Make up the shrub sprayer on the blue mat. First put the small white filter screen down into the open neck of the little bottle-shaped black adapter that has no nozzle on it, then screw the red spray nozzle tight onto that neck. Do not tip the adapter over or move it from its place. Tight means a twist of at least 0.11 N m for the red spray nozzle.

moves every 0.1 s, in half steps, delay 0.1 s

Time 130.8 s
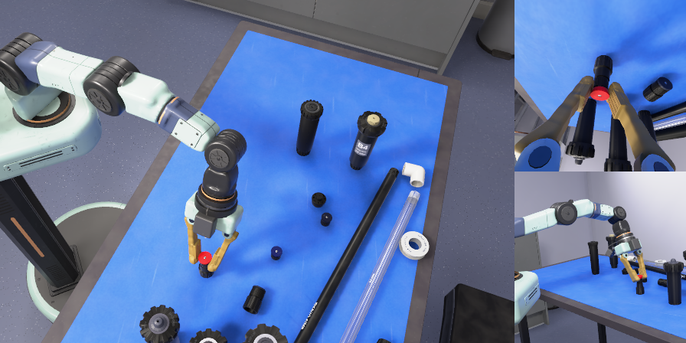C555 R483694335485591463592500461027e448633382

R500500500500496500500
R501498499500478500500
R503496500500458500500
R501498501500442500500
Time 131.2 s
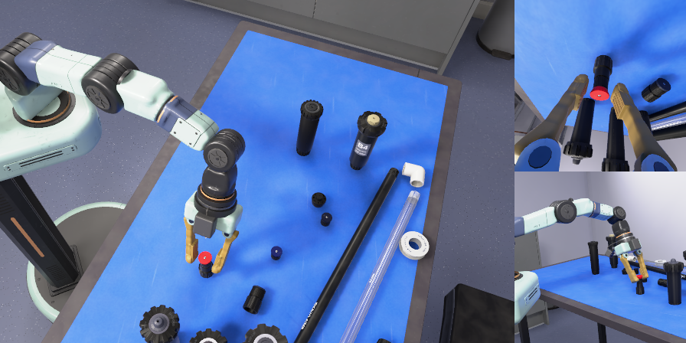C555 R483694335486591462593500464034e447630382

R501500501500432500500
R501500501500422500500
R501500501500414500500
R501500501500414500500
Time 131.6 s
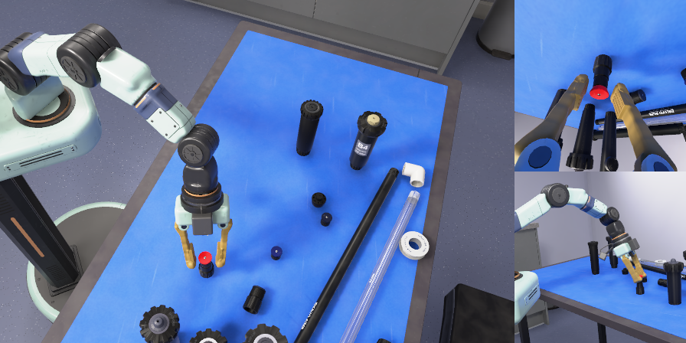C555 R484694335503591460600500507034e441618383

R501500501500420500500
R501500501500422500500
R501502501500424500500
R503500500499426501500
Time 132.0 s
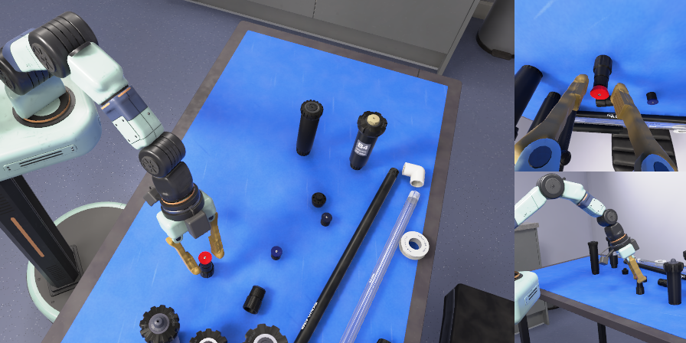C555 R484694336528591470574499567034e434612380

R501500501499422501500
R500500503500416500500
R500502503500414500500
R503500503500420500500
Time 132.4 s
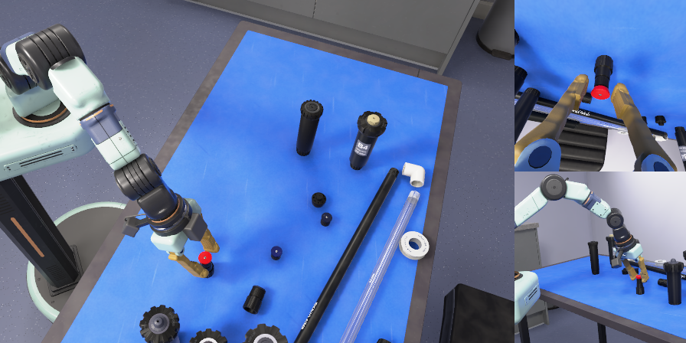C555 R484694336538591486534500594034e431614375

R503500503500428500500
R500502503500436500500
R499502501500452500500
R497500500500476500500
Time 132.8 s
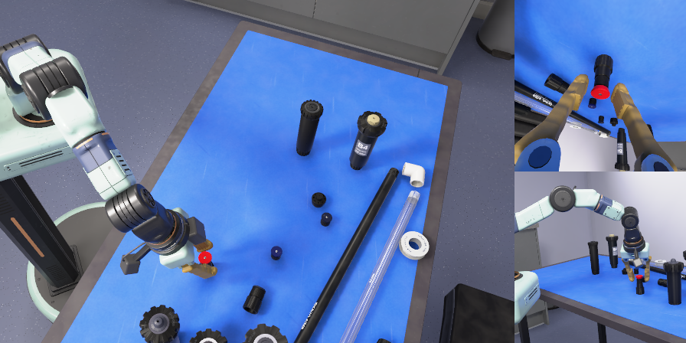C555 R484694336540591508480500598034e432623368

hold
hold
hold
R501500501500500500466
hold
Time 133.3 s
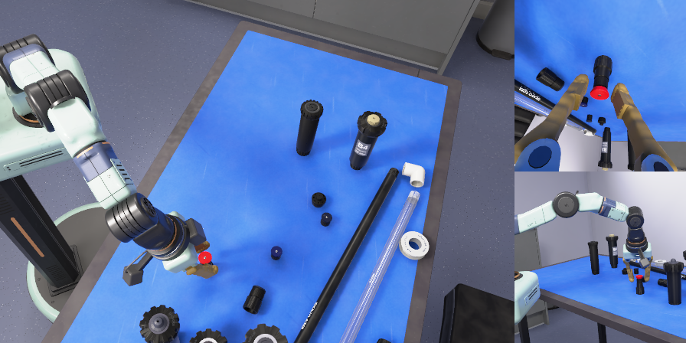C555 R484694336538591515464500593034e432626367

R500500500
hold
hold
hold
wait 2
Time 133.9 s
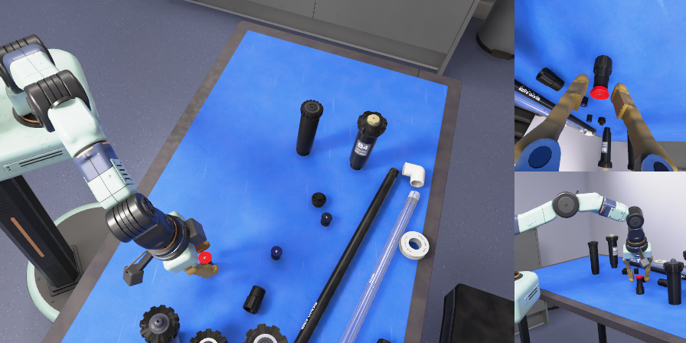C555 R484694336538591515464500593029e432626367

hold
hold
R503506500
R504516501
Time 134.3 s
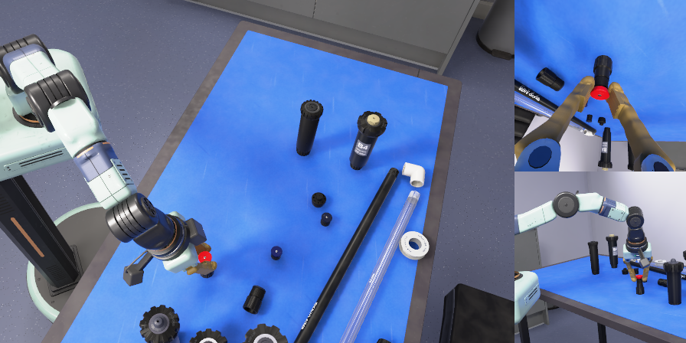C555 R484694336538591515464500593018e432626367

R504524501500506500500
R504524501500518500500
R506524500501530501500
R504522499503536503500
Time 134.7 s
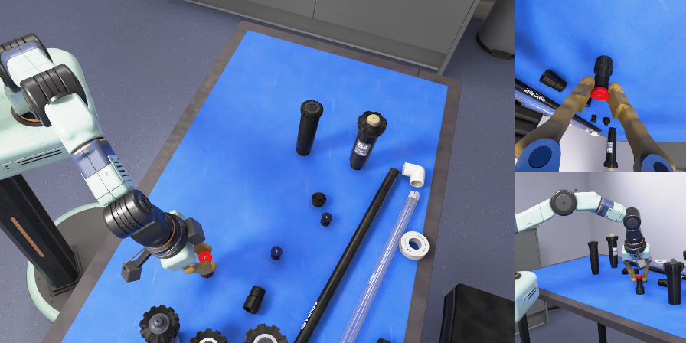C555 R484694336541591511472501596018e432625367

R504522499501538504500
R504522499501540504500
R504522499503544503500
R504522499503548503500
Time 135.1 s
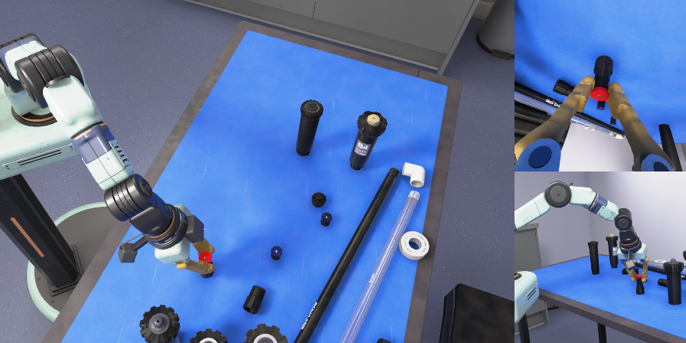C555 R484694336542591499500501600018e431619371

R504522499503552503500
R503522497503556503500
R503522497504560501500
R503522497504562501500
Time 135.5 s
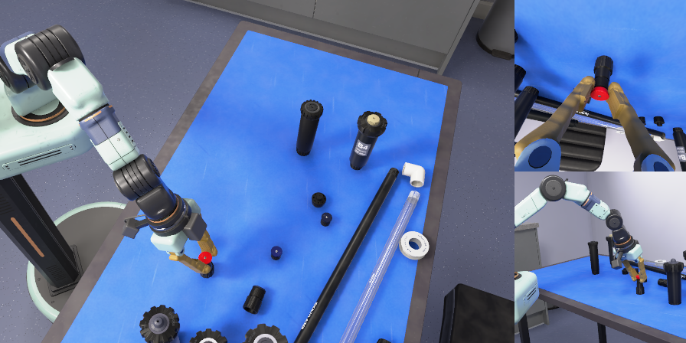C555 R484694336538591483538501593018e432614375

R503522497504564501500
R503522497503566503500
R501522496503566503500
R501522496503566500500
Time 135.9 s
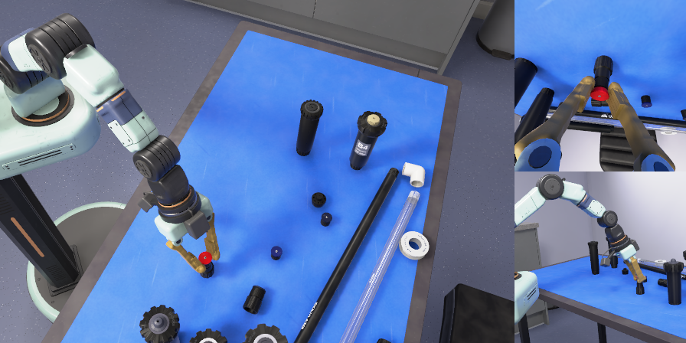C555 R484694336527591468575501566018e435613380

R501522496503564500500
R501522496503562500500
R499522496503560500500
R499522496503556500500
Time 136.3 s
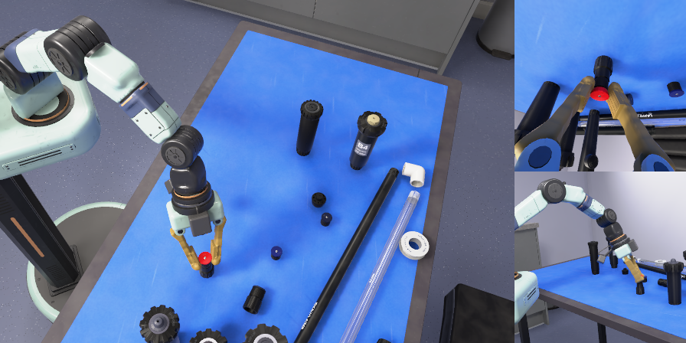C555 R484694335511591460596500527018e439616382

R499522496503552500500
R499520496503548500500
R499520496503546500500
R499520496503542500500
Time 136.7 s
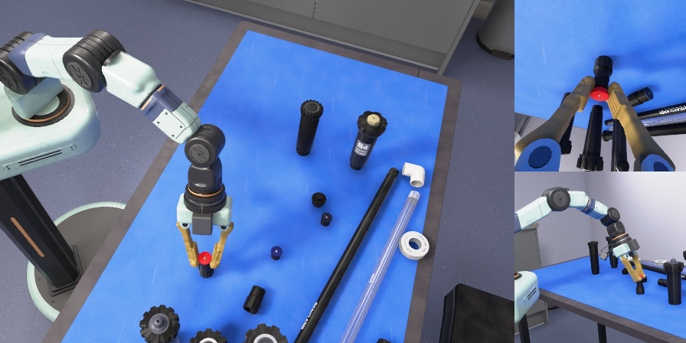C555 R483694335497591459600500491018e444622383

R499520496501538501500
R499520496501536501500
R499520496503528500500
R499520496503516500500
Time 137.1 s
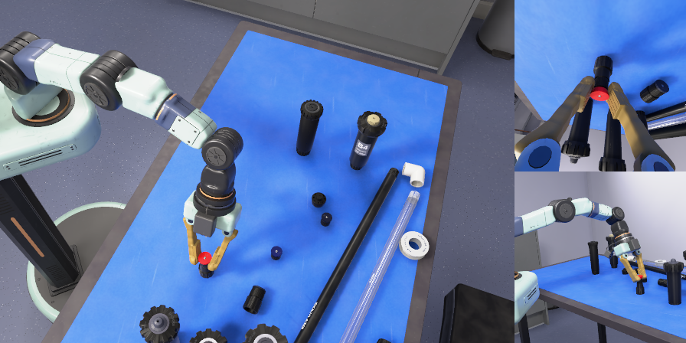C555 R483694335486591461594500465018e448631382

hold
hold
hold
R501512499
R501502499501500501516
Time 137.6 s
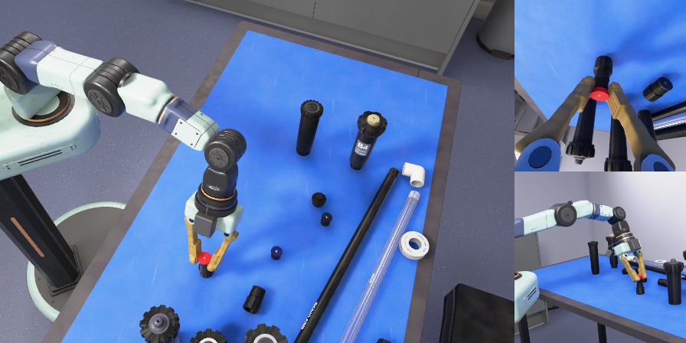C555 R483694335485591462592500461018e448634382

hold
R500500500
hold
hold
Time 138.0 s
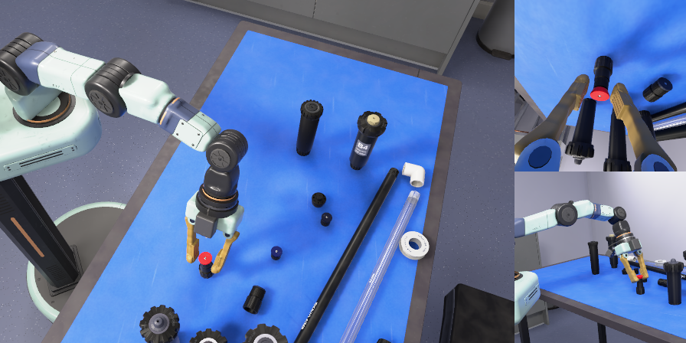C555 R483694335484591462592500462034e448634382

R500502500
R500502500500496500500
R501500499500476500500
R503496500501452499500
R501496501501428499500
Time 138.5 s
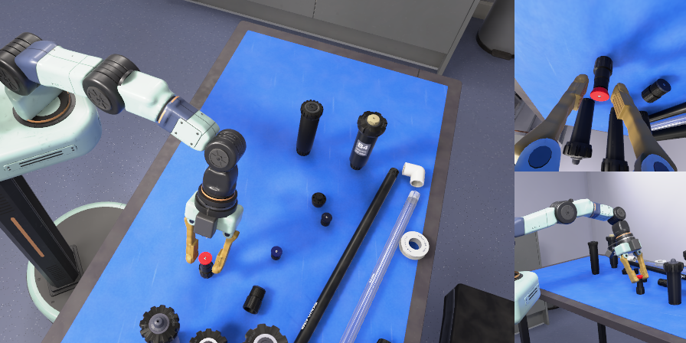C555 R483694335486591461595500468034e447631382

R501498501500408500500
R501500501500402500500
R501502501500404500500
R501502501500412500500
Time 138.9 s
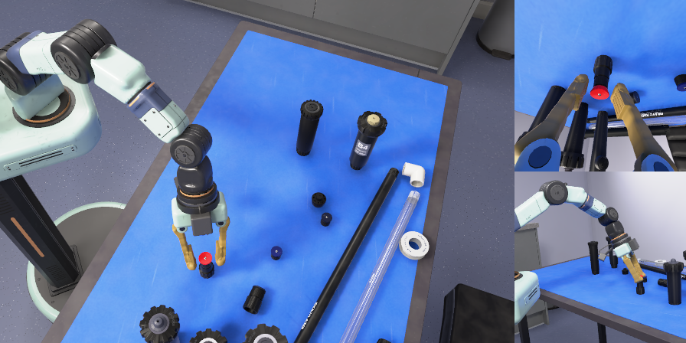C555 R484694335511591461596500527034e439616383

R501500501500422500500
R501500501500444500466
R503500500500472500500
hold
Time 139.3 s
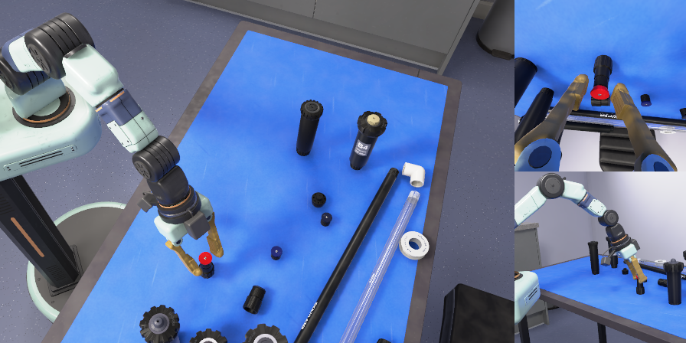C555 R484694336529591471571500571034e434612380

hold
hold
hold
hold
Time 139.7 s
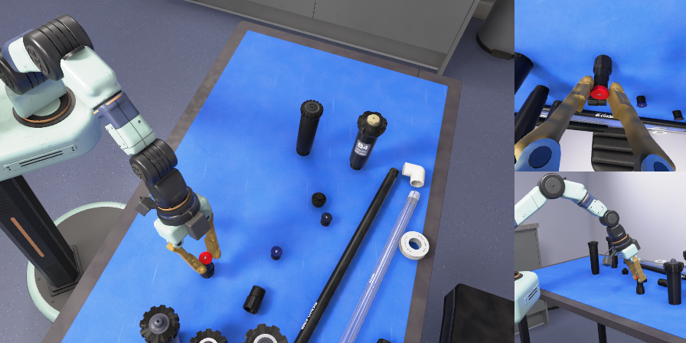C555 R484694336531591474566500575019e434613379

hold
R500508500
R501520499
R501528499
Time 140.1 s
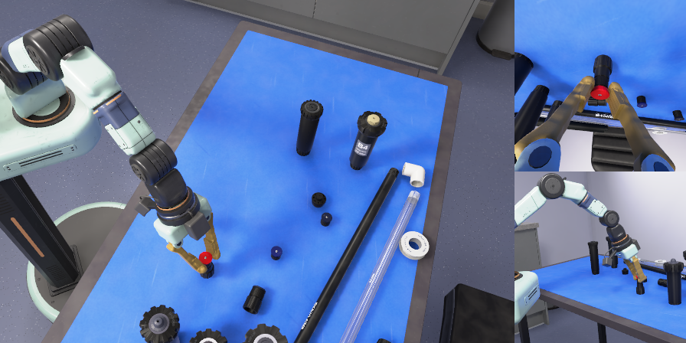C555 R484694335531591473566500575018e434613379

hold
hold
hold
R501526499503508503500
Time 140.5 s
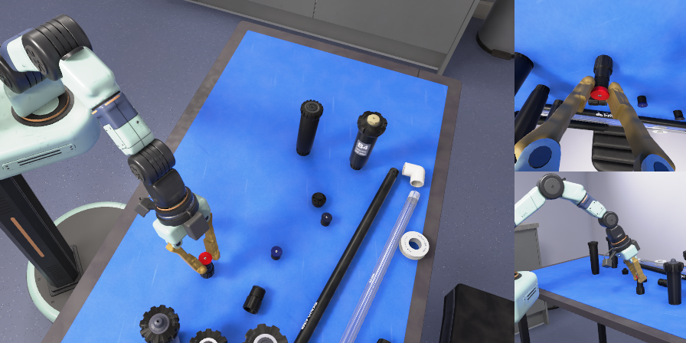C555 R484694335532591472566500575018e434613379

R501526499503516503500
R501526499504520504500
R501526499504522504500
R501526499503524503500
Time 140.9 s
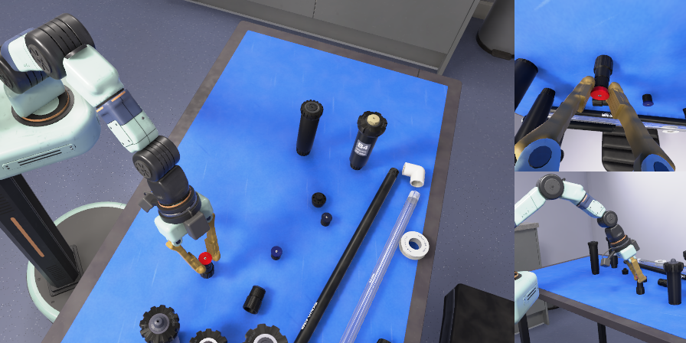C555 R484694335529591469574500568018e435613380

R501526499503526503500
R501526499503528503500
R501526499503530503500
R501526499504534501500
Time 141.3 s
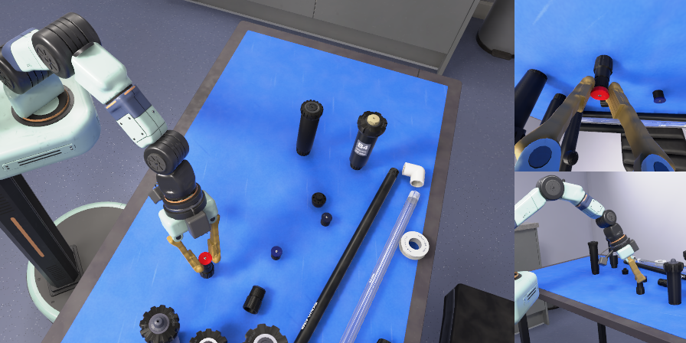C555 R484694335522590464585500553018e436614381

R500526497504536501500
R500526497504538501500
R500526497504538501500
R500526497504538501500
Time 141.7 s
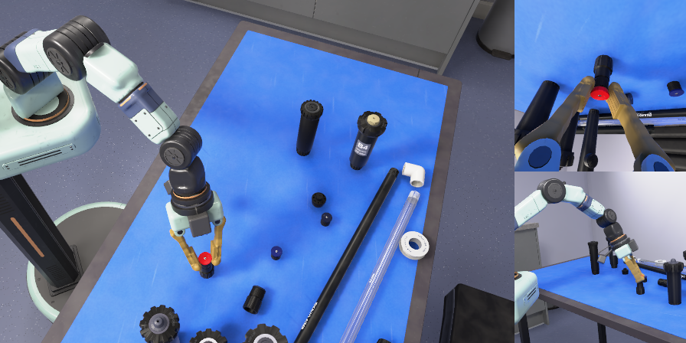C555 R484694335513591460596499529018e439616382

R499526499504540501500
R499526499503540503500
R499526499503538503500
R499526499503536500500
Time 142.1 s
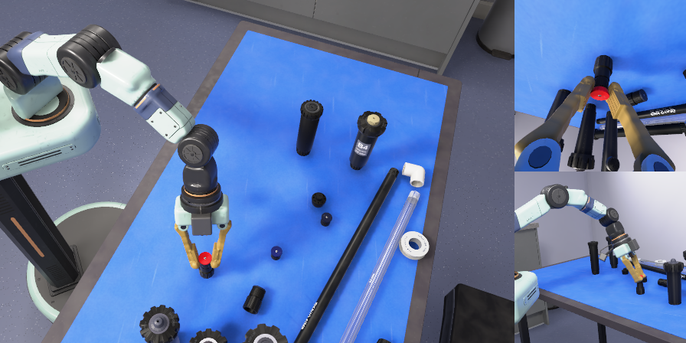C555 R483694335501591458600500503018e443620383

R499526499503534500500
R499526499504532501500
R499526499504530501500
R500526500501526501500
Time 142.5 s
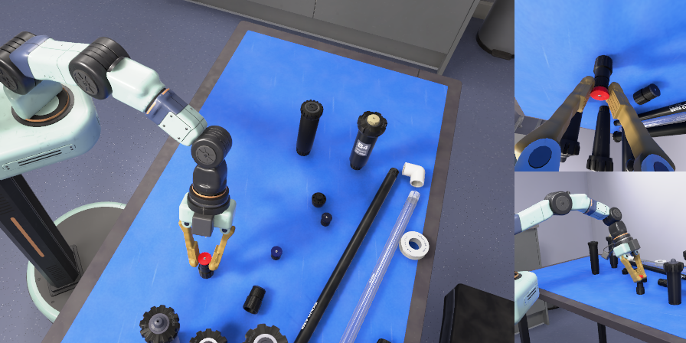C555 R483694335493591459598499481018e445625382

R500526500501524501500
R501526499503524500500
R501526499503522500500
hold
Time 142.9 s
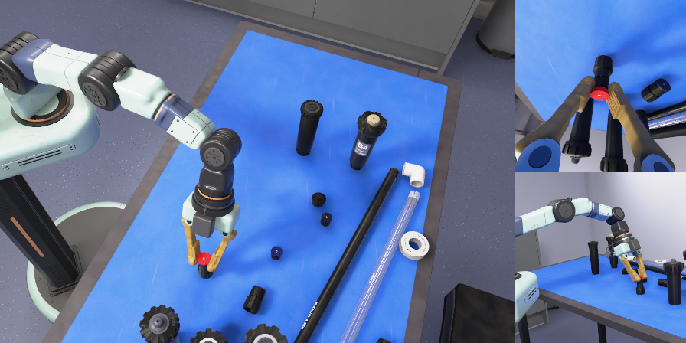C555 R483694335486591461594499465018e447631382

hold
hold
R503512500
R504502501503502503522
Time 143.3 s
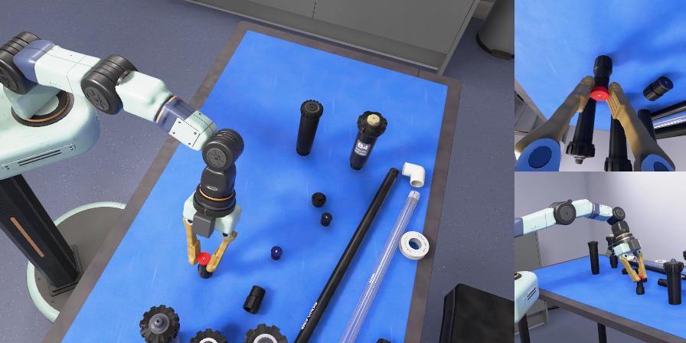C555 R483694335485591461593499462018e448633382

R503500503
hold
hold
R500500500
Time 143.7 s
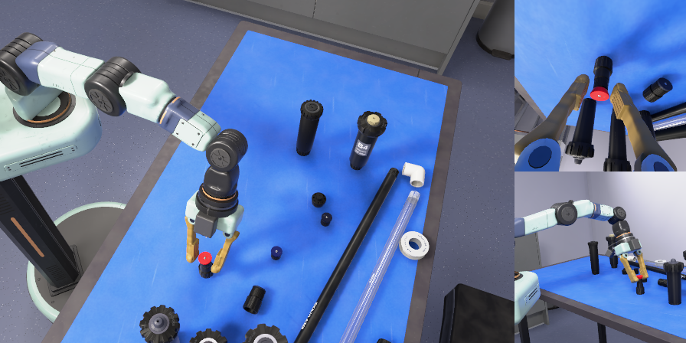C555 R483694336484591462592500462040e448633382

hold
R501500499
R500490500
R500480500500500500510
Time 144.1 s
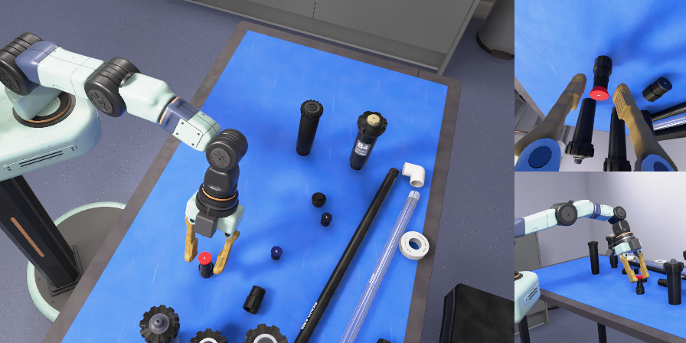C555 R483694335484591462592500462040e448634382

R497466503
R496454504500500500530
R489442508
R484438513500500500540
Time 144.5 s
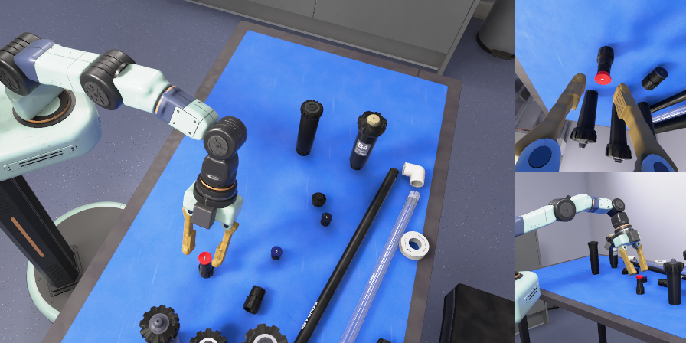C555 R483686336484591462592500462043e447630382

R480442517500502500540
R479452518500502500523
R483466514
R487480510
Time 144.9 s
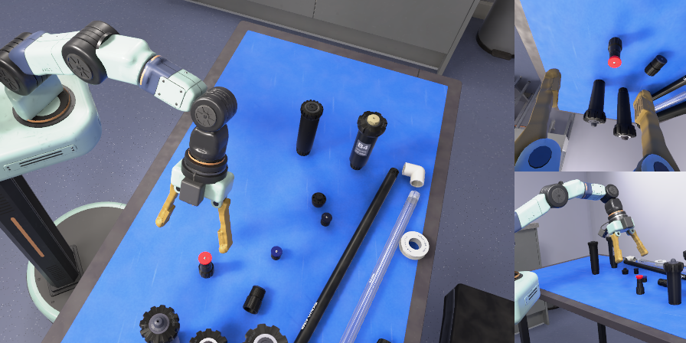C555 R479674339485591462592499461100e443619385

R494492506
hold
hold
hold
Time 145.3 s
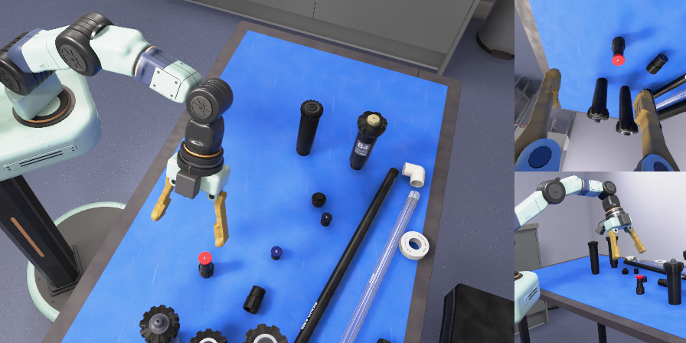C555 R477672340484591462592500461100e442616386

hold
hold
hold
hold
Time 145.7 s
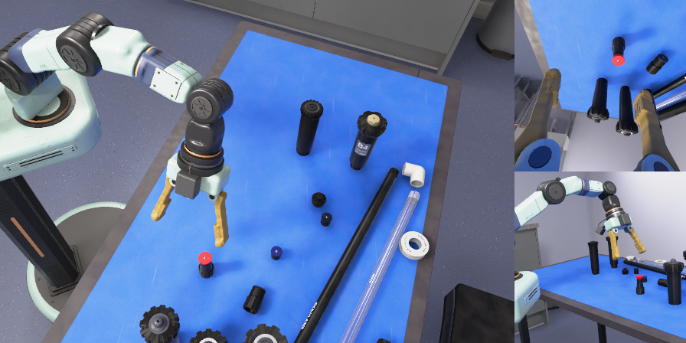C555 R477673340484591462592500461100e442617386

hold
hold
hold
hold
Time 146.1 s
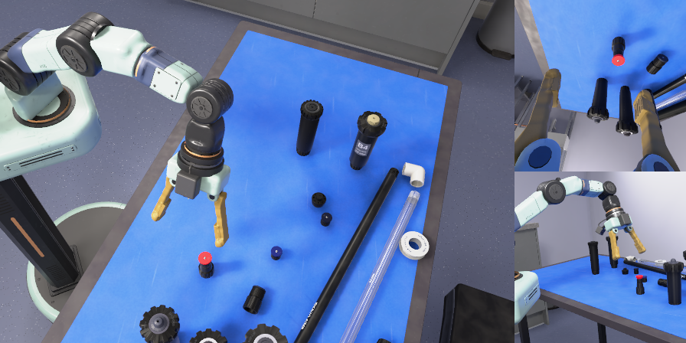C555 R477673340484591462592500461100e442617386

done
